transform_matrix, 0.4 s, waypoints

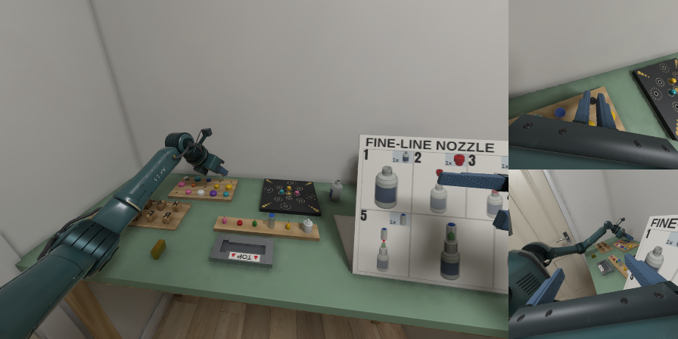R 388 -229 1062, 12 99 -7, 99 -12 -11, 110. L 708 257 881, 63 -32 -71, -45 -89 0, 12. Base. Camera 119 18 1213, 87 18 -46, 20 -98 0
right matrix: 0.123 0.986 0.117 0.388 0.055 -0.125 0.991 -0.229 0.991 -0.115 -0.070 1.062; gripper: 0.110
left matrix: 0.633 -0.451 0.629 0.708 -0.321 -0.892 -0.317 0.257 0.704 -0.002 -0.710 0.881; gripper: 0.012
base: 0.000 0.000 0.000

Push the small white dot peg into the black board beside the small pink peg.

right matrix: 0.123 0.985 0.117 0.388 0.055 -0.125 0.991 -0.229 0.991 -0.115 -0.070 1.062
left matrix: 0.411 -0.817 0.405 0.676 -0.583 -0.577 -0.572 0.110 0.701 -0.001 -0.713 0.900; gripper: 0.000
